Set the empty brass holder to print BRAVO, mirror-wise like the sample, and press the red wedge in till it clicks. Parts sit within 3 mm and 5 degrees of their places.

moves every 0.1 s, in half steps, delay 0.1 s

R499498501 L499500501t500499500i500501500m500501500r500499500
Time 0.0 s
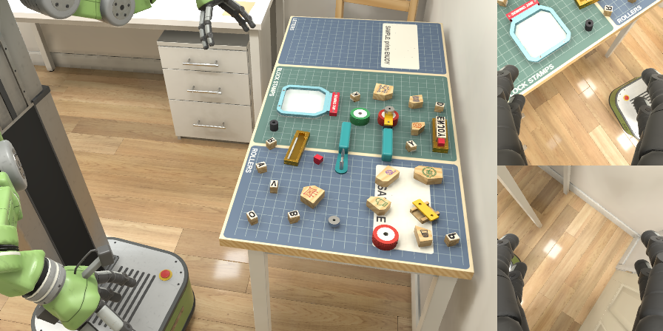C543 R447676350554583510541484410126t518426647i518574647m482574647r482426647e380648409 L477676575538580454425498434126t518574647i518426647m482426647r482574647e408633542

R506506517503506500500t500506500i500494500m500494500r500506500 L510502515t500494500i500506500m500506500r500494500
R516518541504516499500t500512500i500489500m500489500r500511500 L527508538500502500500t500488500i500512500m500512500r500488500
R526530567508524497500t500511500i500489500m500489500r500511500 L549516556500504500500t500489500i500511500m500511500r500488500
R535536587511530497500t500509499i500489499m500489499r500510499 L567522563499506499500t500491500i500511500m500511500r500489500
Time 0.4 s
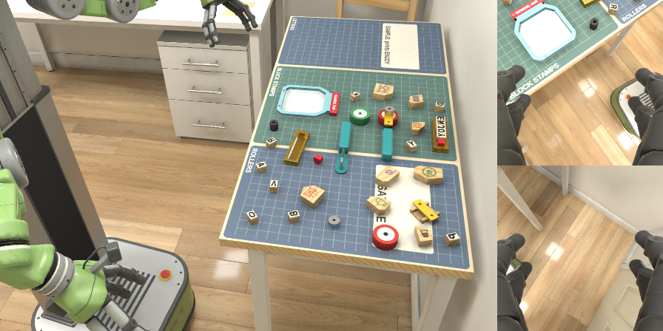C543 R450679355555583508534487407114t518435647i518565647m482565647r482435647e379650412 L481677579537580453424498435113t518565647i518435647m482435647r482565647e411633546

R540538597511534497500t500506500i500489500m500489500r500511500 L577528541500508497500t500494500i500511500m500511500r500489500
R540542597511536494500t500505500i500489500m500489500r500511500 L582534504501510499500t500495500i500511500m500511500r500489500
R535542590511534494500t500505500i500488500m500488500r500512500 L570534456501512499500t500495500i500511500m500511500r500489500
R531538580510532493500t500507500i500489500m500489500r500511500 L550526420503512497500t500493500i500511500m500511500r500489500
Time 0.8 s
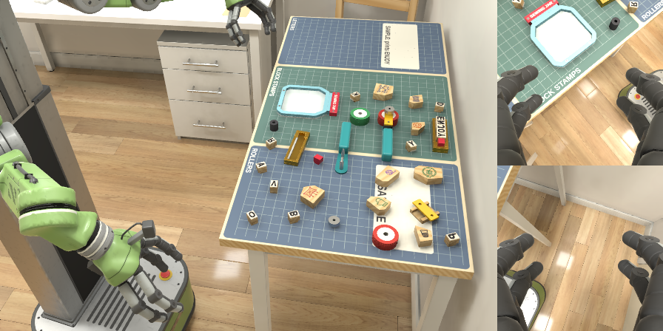C543 R459688375558581501510494401092t518444647i518552647m482552647r482448647e373654428 L498684585534580450419497441092t518556647i518448647m482448647r482551647e424632558

R525532566508526494500t500508500i500489500m500489500r500511500 L530522398501510496500t500492500i500511500m500511500r500489500
R518526553507520493500t500509500i500490500m500490500r500510500 L518518392500510497500t500492500i500510500m500510500r500490500
R510516535506512494500t500509500i500495500m500495500r500505500 L513514392499510499500t500491500i500505500m500505500r500495500
Rt500509500i500496500m500496500r500504500 L508514394499508499500t500491500i500504500m500504500r500496500e481522454
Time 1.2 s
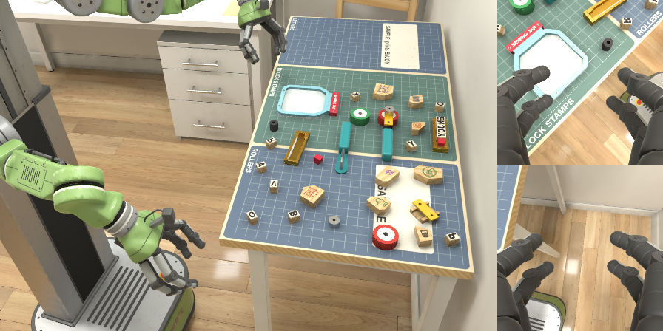C543 R464694389561579494491500400067t518455647i518538647m482538647r482461647e364655437 L505689561530579447414498448068t518545647i518461647m482461647r482538647e424637548

R500500503t500508500 L504514392499508499500t500492500r500498500e477522452
R499498499500500500500t500510499i500480496m500480496r500520496 L503512394499508499500t500496499i500512498m500512498r500489498e477518458
R499498499t500502500i500499500m500499500r500501500e501498499 L501508392499508499500t500484497i500528493m500528493r500472493e478516462
Rt500499500 L498510393499508499500t500495499i500505499m500505499r500495499
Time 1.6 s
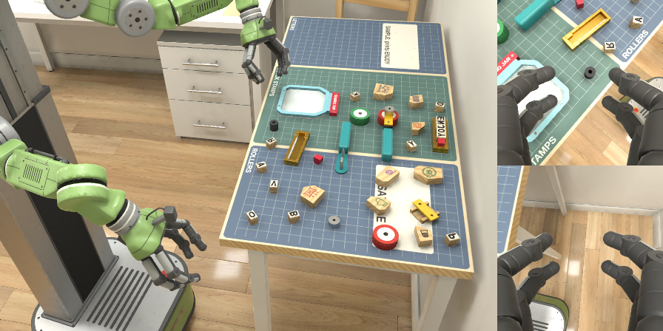C543 R465694389561579494491500400046t518465646i518527645m482527645r482472645e364656437 L506692539527579446412498453044t518534646i518474645m482474645r482526645e419641539

Rt500498500 L496508393499508499500t500502501i500489502m500489502r500510502
L494508394499508499500r500517503
Ri500502500m500502500 L494508394497508497500
L494508394497508497500
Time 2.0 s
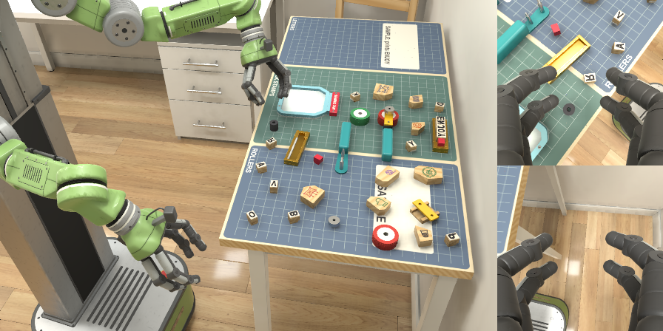C543 R465694389561579494491500400056t518463646i518536647m482536647r482464647e364656437 L505694519525579444409499458054t518536647i518465647m482465647r482534646e416642534

L494508394499506499500i500499500m500499500
L494508394499506499500
L491506394499506499500
L490506393497506500500
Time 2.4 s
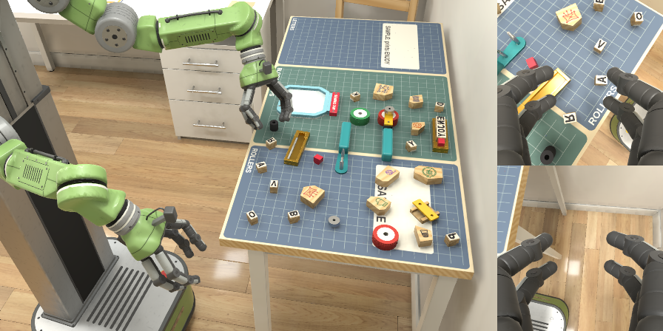C543 R465694389561579494491500400057t518463646i518536647m482536647r482464647e364656437 L505696496523579443407500462056t518536647i518464647m482464647r482536646e413644530

L490506393497508500500
L491506394499508499500
L491506394499506499500
L490506395499506499500
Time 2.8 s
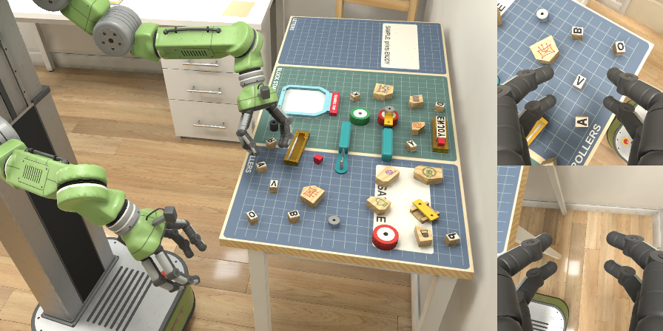C543 R465694389561579494491500400057t518463646i518536647m482536647r482464647e364656437 L502698470520578441405500467056t518536647i518464647m482464647r482536646e415644525

L491504400499506499500
L490502407499506499500
L490502421
L492502439499504499500
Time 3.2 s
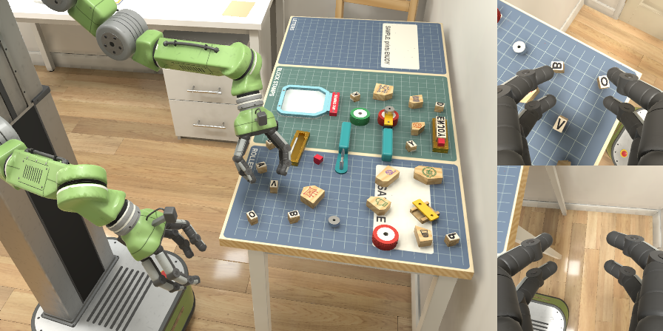C543 R465694389561579494491500400057t518463646i518536647m482536647r482464647e364656437 L501699452518578440404500471056t518536647i518464647m482464647r482536646e418644521

L495502462
hold
hold
hold
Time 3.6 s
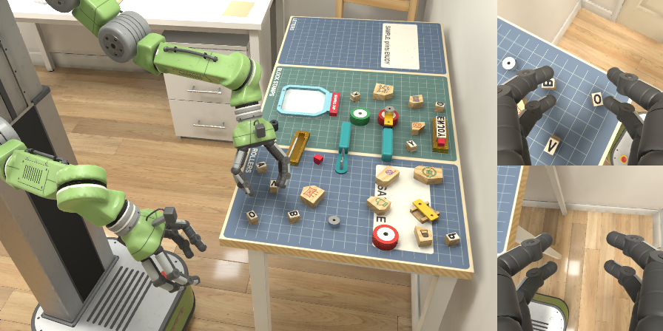C543 R465694389561579494491500400057t518463646i518536647m482536647r482464647e364656437 L500699445518578440404500472056t518536647i518464647m482464647r482536646e420643518

L499498501
hold
R499498501 L499498501
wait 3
B504500500
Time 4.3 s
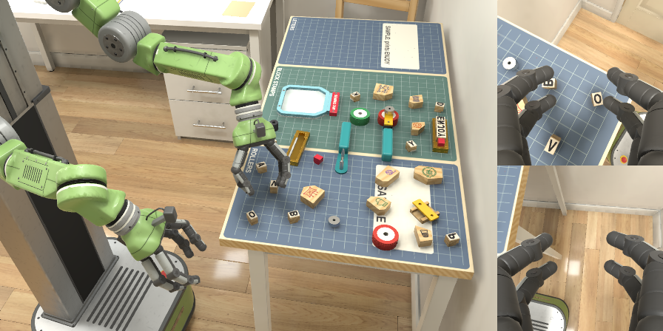C543 R465694389561579494491500400057t518463646i518536647m482536647r482464647e364656437 L500699445518578440404500472056t518536647i518464647m482464647r482536646e420643518

B515500500
B529500500
B538500500
B538500500
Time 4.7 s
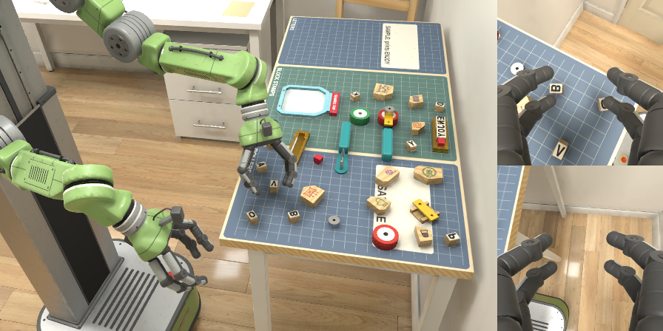C543 R470693387562578494491500400057t518463646i518536647m482536647r482464647e370656435 L506698443518577439404501472056t518536647i518464647m482464647r482536646e426643516

B531500500
B518500500
hold
R478488509 L478486509
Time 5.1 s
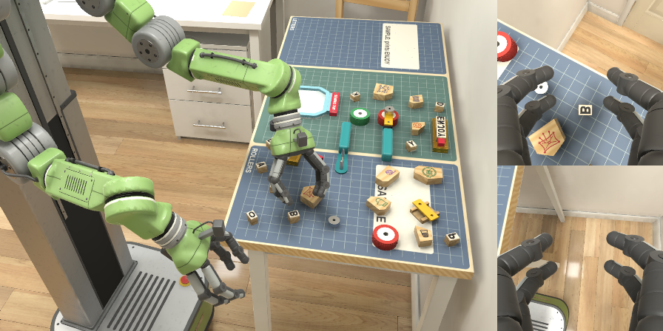C543 R485696382561579495491500400057t518463646i518536647m482536647r482464647e382656431 L521701438517578440404500472056t518536647i518464647m482464647r482536646e438643512

hold
hold
hold
hold
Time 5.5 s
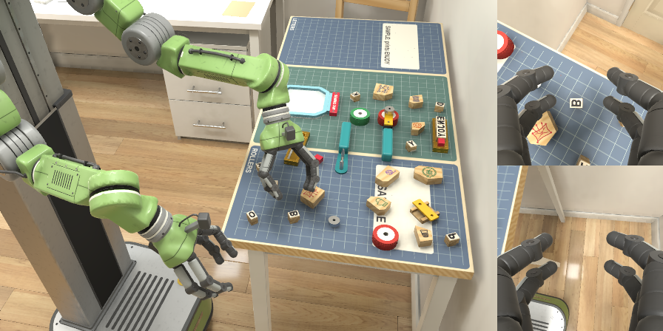C543 R480694384562578494491500400057t518463646i518536647m482536647r482464647e381656432 L516698440518577439404501472056t518536647i518464647m482464647r482536646e437643512

hold
hold
hold
hold
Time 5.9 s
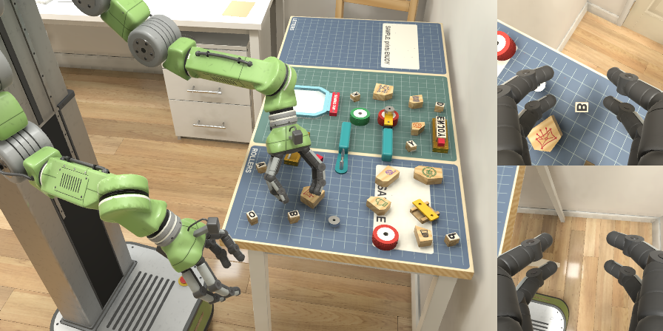C543 R483695383561579495491500400057t518463646i518536647m482536647r482464647e382656431 L519699439518578440404500472056t518536647i518464647m482464647r482536646e438643512

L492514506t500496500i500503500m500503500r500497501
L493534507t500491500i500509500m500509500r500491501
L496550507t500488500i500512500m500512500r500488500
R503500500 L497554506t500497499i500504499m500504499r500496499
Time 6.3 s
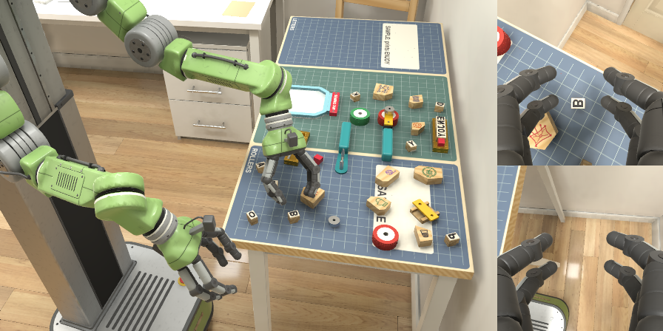C543 R482694383561579494491500400057t518463646i518536647m482536647r482464647e382656431 L516704440518578440404500472045t518530647i518469647m482469647r482531647e437644512

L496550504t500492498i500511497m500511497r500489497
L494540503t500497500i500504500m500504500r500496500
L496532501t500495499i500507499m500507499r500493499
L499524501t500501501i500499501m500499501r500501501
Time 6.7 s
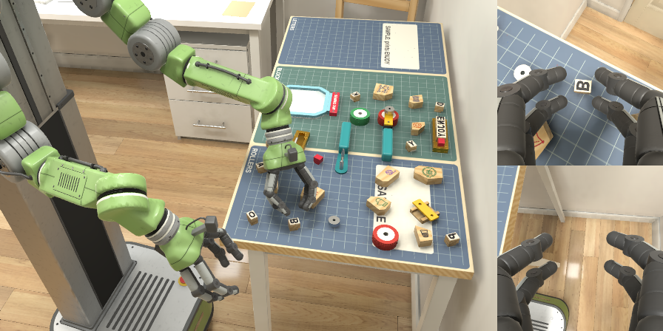C543 R482694383561579494491500400057t518463646i518536647m482536647r482464647e382656431 L516714441518578439404500472028t518522646i518478646m482478646r482522646e438647512

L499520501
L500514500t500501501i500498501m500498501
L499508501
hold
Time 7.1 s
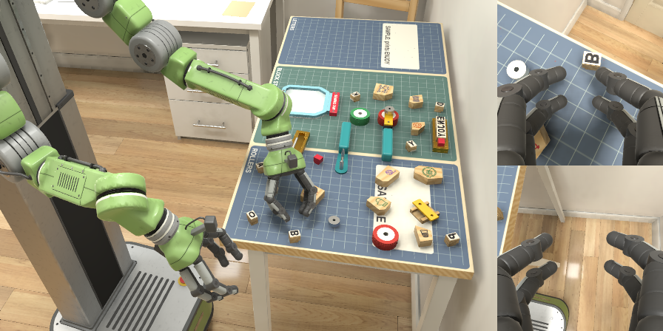C543 R482694383561579494491500400057t518463646i518536647m482536647r482464647e382656431 L516718441518578440404500472030t518523647i518477646m482477646r482523646e439647512

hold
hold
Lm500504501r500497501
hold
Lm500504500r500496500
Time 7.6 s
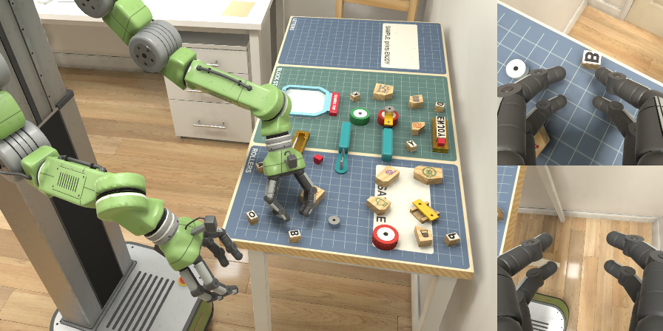C543 R482694383561579494491500400057t518463646i518536647m482536647r482464647e382656431 L516718441518578440404500472030t518523647i518477646m482477647r482523647e439647512

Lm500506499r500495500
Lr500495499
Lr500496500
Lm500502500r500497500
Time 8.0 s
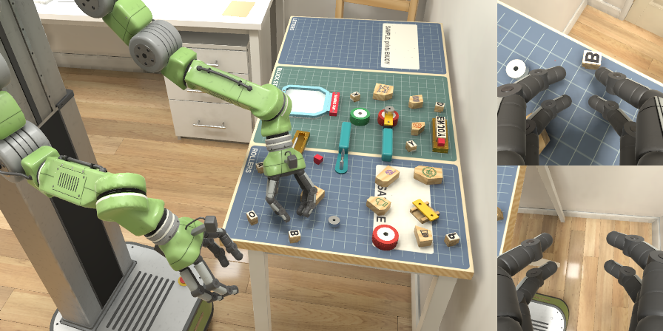C543 R482694383561579494491500400057t518463646i518536647m482536647r482464647e382656431 L516718441518578440404500472030t518523647i518477646m482484647r482517647e439647512

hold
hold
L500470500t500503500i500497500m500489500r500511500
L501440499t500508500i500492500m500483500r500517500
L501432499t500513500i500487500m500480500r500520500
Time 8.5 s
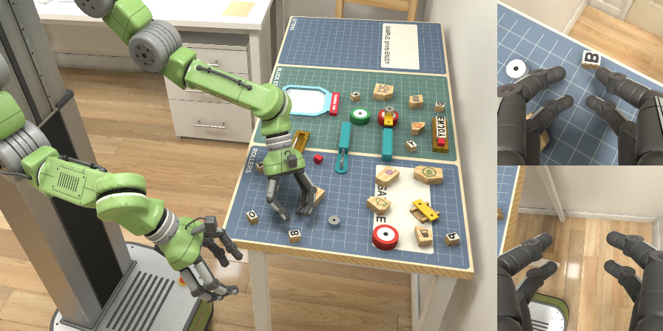C543 R483694383561579494491500400057t518463646i518536647m482536647r482464647e382656431 L517714441518578439404501472034t518525647i518475647m482480647r482520647e438646512

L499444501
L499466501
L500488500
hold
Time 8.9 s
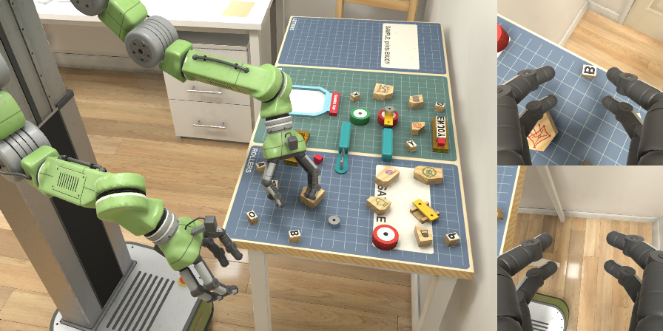C543 R482694383561579494491500400057t518463646i518536647m482536647r482464647e382656431 L517704441518578440404501472056t518536647i518464646m482464647r482536647e437645512

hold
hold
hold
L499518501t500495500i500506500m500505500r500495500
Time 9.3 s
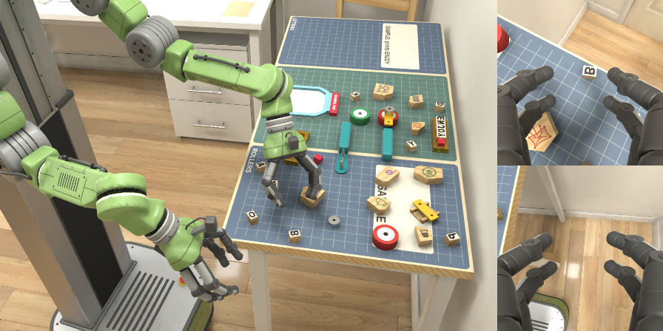C543 R483694383561579494491500400057t518463646i518536647m482536647r482464647e382656431 L517705440518578440404500472057t518536647i518464646m482464647r482536647e437645512

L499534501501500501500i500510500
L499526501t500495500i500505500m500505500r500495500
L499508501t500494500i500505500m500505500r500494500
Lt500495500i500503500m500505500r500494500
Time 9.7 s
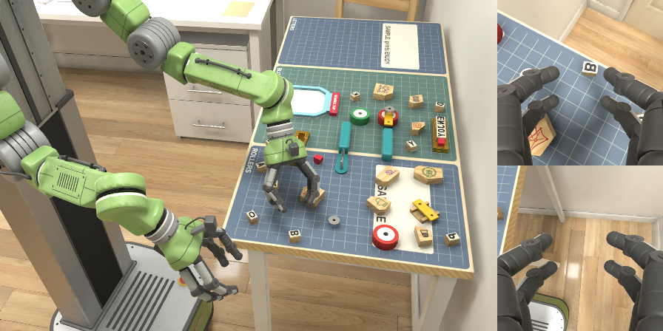C543 R482694383561579494491500400057t518463646i518536647m482536647r482464647e382656431 L517709441517578440404500472045t518532647i518471647m482468647r482532647e438645512

Lt500498499m500503499r500497499
L499498499499502499500t500498500m500502500r500498500
L497498480499506499500t500499500m500502500r500499500
L498498462500510500500
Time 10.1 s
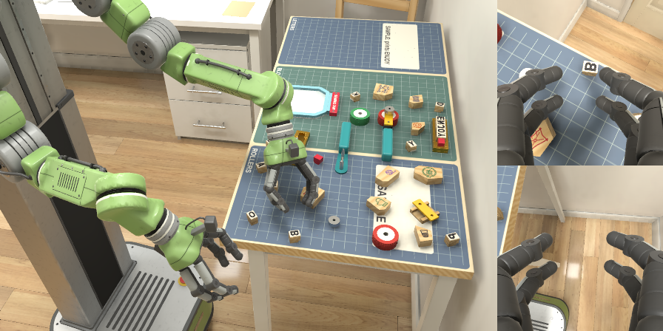C543 R482694383561579494491500400057t518463646i518536647m482536647r482464647e382656431 L517710440517578440404500473038t518527646i518473647m482472646r482527647e438645512

L498498451500512500500
L496500449500512500500
L496500455500510500500
L497498466500508500500
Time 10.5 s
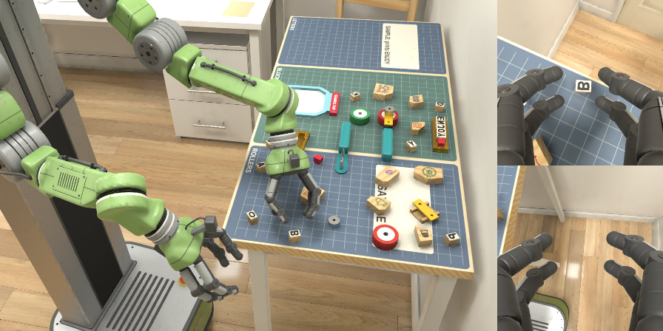C543 R483694383561579494491500400057t518463646i518536647m482536647r482464647e382656431 L517710429512578439402500482037t518527647i518473647m482474646r482526647e445643506

L497496483
L497498494499502501500
hold
hold
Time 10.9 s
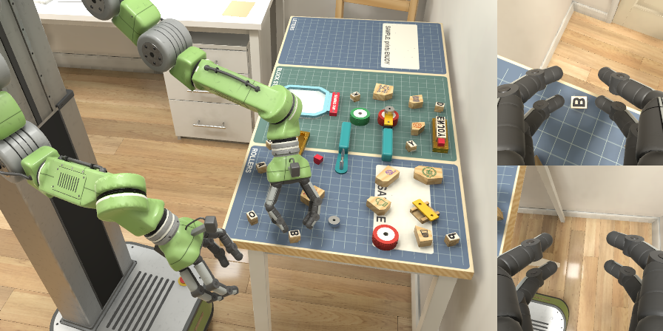C543 R482694383561579494491500400057t518463646i518536647m482536647r482464647e382656431 L516710426510578438401500484037t518527647i518473647m482474646r482526647e446643504

hold
hold
L499514501t500499500i500501500m500501500r500498500
L499530501t500495498i500507498m500507498r500492498
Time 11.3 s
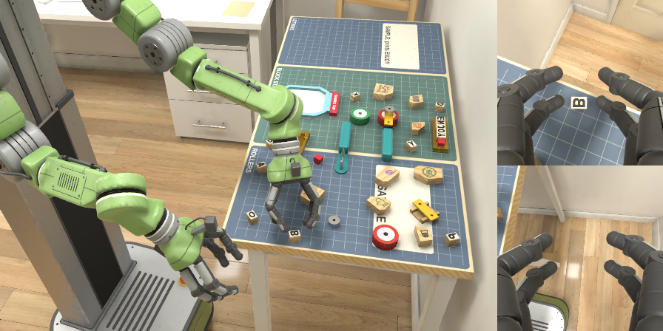C543 R482694383561579494491500400057t518463646i518536647m482536647r482464647e382656431 L516711426509578438401499485037t518526647i518474647m482474646r482526647e447643504

L499534501t500498500i500502500m500502500r500498500
L500526503t500497499i500504499m500504499r500496499
L497522503t500493498i500510497m500510497r500490497
L499516501t500499500i500502500m500501500r500498500
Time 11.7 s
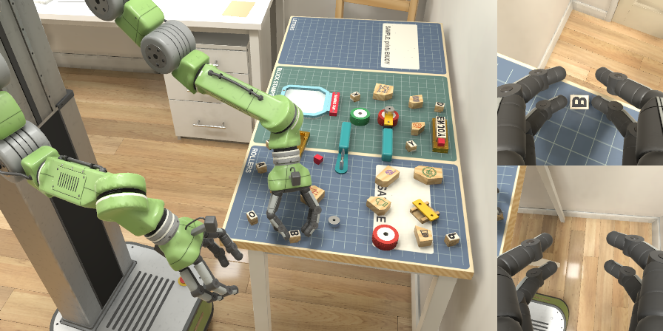C543 R482694383561579494491500400057t518463646i518536647m482536647r482464647e382656431 L516717426509578438401499485029t518523646i518478646m482478646r482521646e448643503

Lt500502502i500497502m500497502r500504502
L497504503501500499500t500504502m500495502r500506502
Lr500504501
Lr500501500
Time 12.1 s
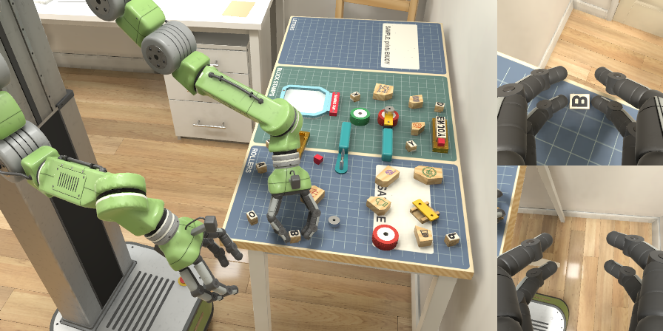C543 R482694383561579494491500400057t518463646i518536647m482536647r482464647e382656431 L516719426510578438401500485030t518523647i518478647m482477647r482523647e448644503

Lm500504501r500496500
Lm500504501
Lm500504500r500496500
Lm500506499r500495500
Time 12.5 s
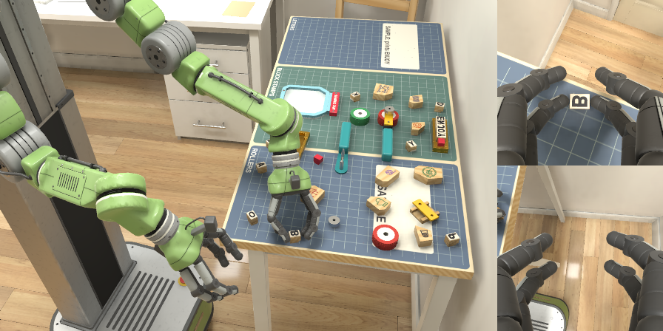C543 R482694383561579494491500400057t518463646i518536647m482536647r482464647e382656431 L516718426510578438401500484030t518523647i518477647m482480647r482520647e448644503

Lr500495500
Lm500506500r500495500
Lm500506499r500494499
Lr500493498
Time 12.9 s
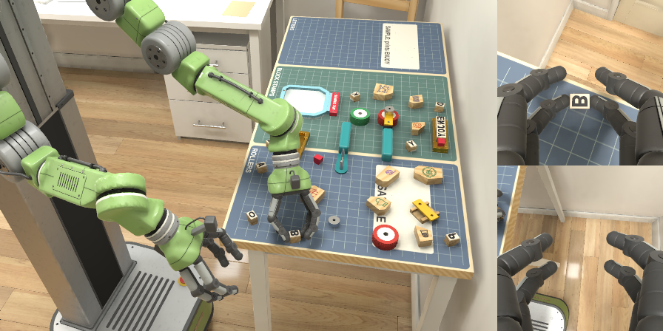C543 R482694383561579494491500400057t518463646i518536647m482536647r482464647e382656431 L516718426510578438401500484030t518523647i518477647m482482648r482518648e448644503

Lm500508498r500492498
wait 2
L499480501
L499462504500506500500
L500452511507520501500
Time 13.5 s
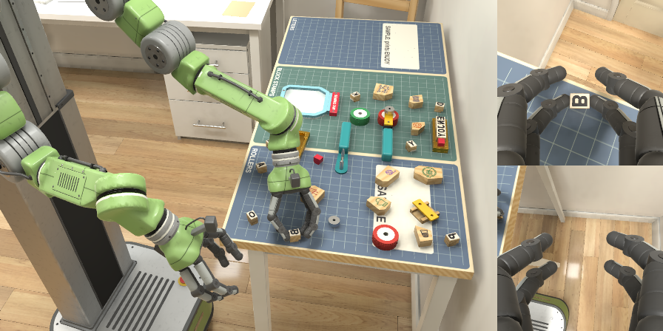C543 R482694383561579494491500400057t518463646i518536647m482536647r482464647e382656431 L516716426509578438401500485030t518523647i518477647m482482648r482518648e448644503

L497456520516536501500
L499464527520548500500
L499470533521556498500
L496478535523560497500
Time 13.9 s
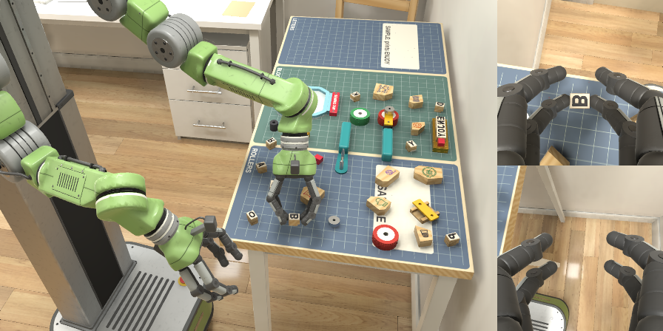C543 R482694383561579494491500400057t518463646i518536647m482536647r482464647e382656431 L516708431494584447401501512030t518523647i518477647m482482648r482518648e453639502

L493484535523562494500
L494488538521562490500
L494490538518562490500
L492492540515562490500
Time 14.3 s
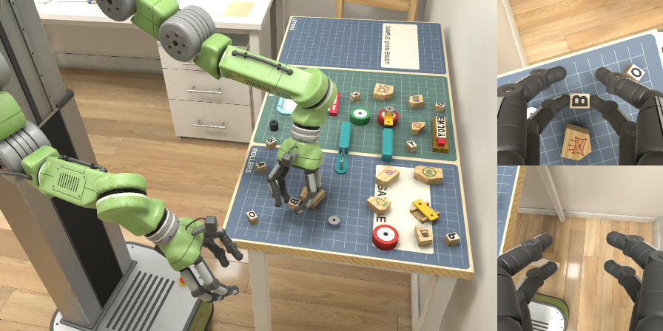C543 R483694383561579494491500400057t518463646i518536647m482536647r482464647e382656431 L515706439480592466416501554030t518523647i518477647m482482648r482518648e461632498

L494494541514562488500
L494496544513562487500
L494496544508562489500
L494498547507564490500
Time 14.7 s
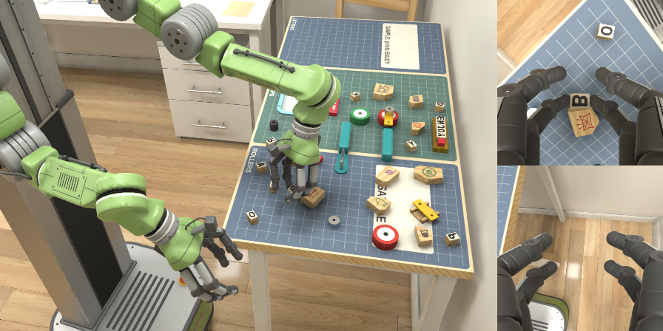C543 R482694383561579494491500400057t518463646i518536647m482536647r482464647e382656431 L513705449477596487453501588030t518523647i518477647m482482648r482518648e462631496

L495498548506564491500
L497500550503564494500
L498500548501562496500
L499500550500562497500e493518510
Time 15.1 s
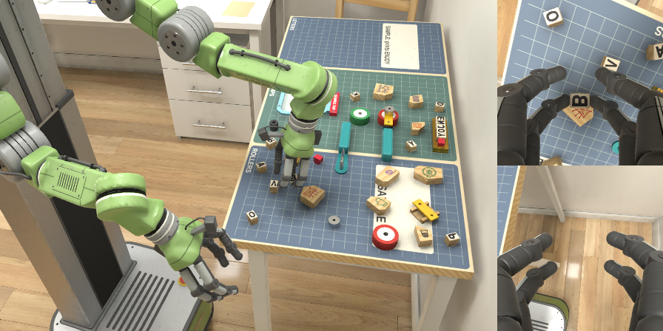C543 R482694383561579494491500400057t518463646i518536647m482536647r482464647e382656431 L513705458478598498492500600030t518523647i518477647m482482648r482518648e460632497

Re503504497 L502498549500564500500e496518510
L502498549501564504500
L504498548503562506500
L505500547504562507500
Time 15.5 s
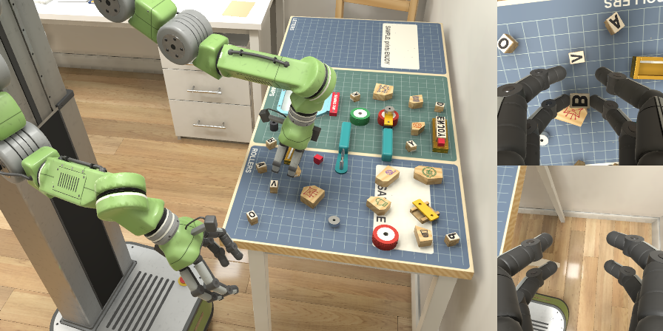C543 R482694383561579494491500400057t518463646i518536647m482536647r482464647e382656431 L514705469479597508537500593030t518523647i518477647m482482648r482518648e459636500

L505500544506564508500
L506498542509564508500
L506498542513562510500
L505500541514562508500
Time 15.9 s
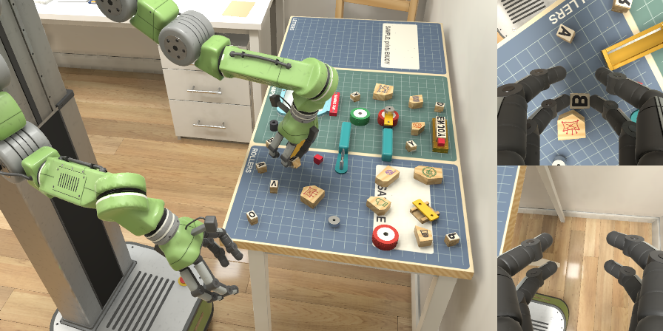C543 R482694383561579494491500400057t518463646i518536647m482536647r482464647e382656431 L516705480480595525578500562030t518523647i518477647m482482648r482518648e460637500

L503502540516562510500
L505502538518560507500
L506502537520560505500
L505506535521560504500
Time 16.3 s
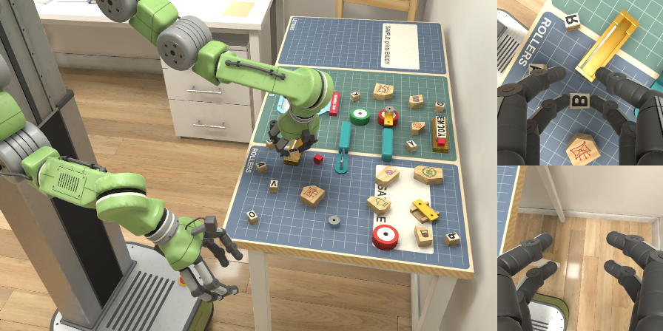C543 R482694383561579494491500400057t518463646i518536647m482536647r482464647e382656431 L517705487488591541596500528030t518523647i518477647m482482648r482518648e458639499

L502508535523560502500
L500508531523556500500
L500510528521552495500
L500516523515542496500
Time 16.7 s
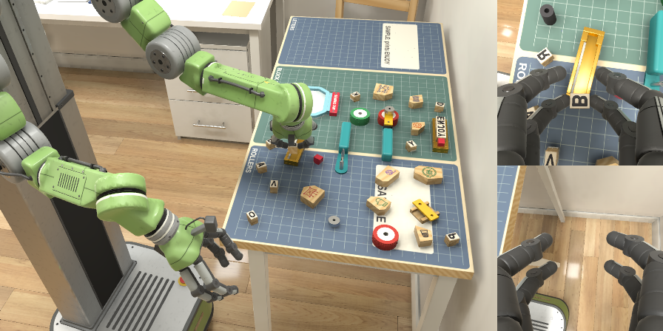C543 R482694383561579494491500400057t518463646i518536647m482536647r482464647e382656431 L519707495511581557598500481030t518523647i518477647m482482648r482518648e448647502

L500518517511530497500
L499512510507516498500
hold
hold
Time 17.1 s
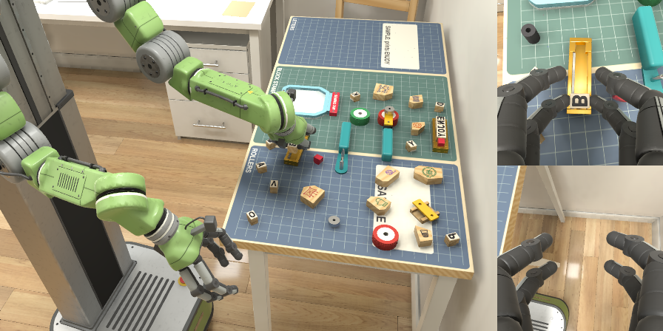C543 R482694383561579494491500400057t518463646i518536647m482536647r482464647e382656431 L519710497520578559595500468030t518523647i518477647m482482648r482518648e444650504

L499500501
L499502501
L497508503
L496516501499502499500
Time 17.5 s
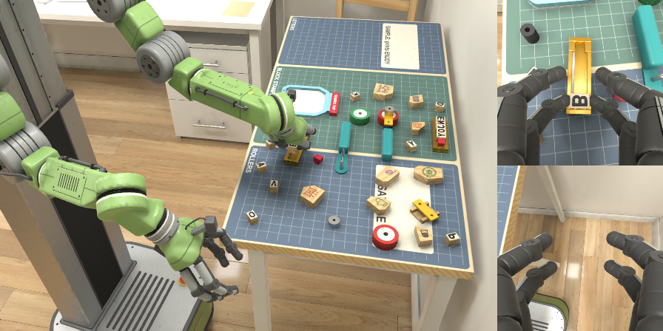C543 R482694383561579494491500400057t518463646i518536647m482536647r482464647e382656431 L519710497520578559595500468030t518523647i518477647m482482648r482518648e444650504

L497518500
L499518501
L500512500
L499508501
